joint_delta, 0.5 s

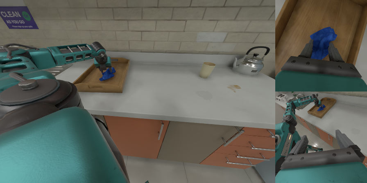R joints 81 36 -29 109 -61 85 -7, 349 -59 1229, -5 87 -49, 100 3 -4, 94. L joints 85 106 -90 95 -118 64 56, 328 707 927, 29 51 -81, 86 -50 -1, 52. Torso joints 144. Camera 95 67 1231, 50 61 -61, 77 -63 0

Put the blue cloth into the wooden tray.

L554509637539527682435500
